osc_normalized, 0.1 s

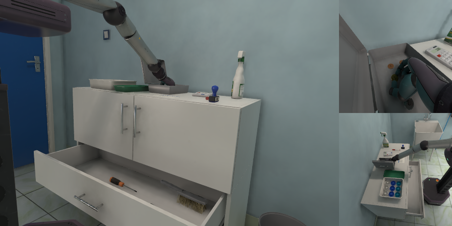R 868 10 855, 39 41 -83, 76 -64 4, 10, tips 17 29 106, 18 63 108, 6 44 65, -10 42 57, -22 41 52. Camera -266 -731 958, 83 52 -18, 54 -84 5

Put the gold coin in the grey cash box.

[0.000, 0.000, 0.000, 0.000, 0.000, 0.000, 1.00, 0.000, 0.000, 0.000, 0.000, 0.000, 0.000, 0.000, 0.000, 0.000, 0.000, 0.000, 0.000, 0.000, 0.000, 0.000]
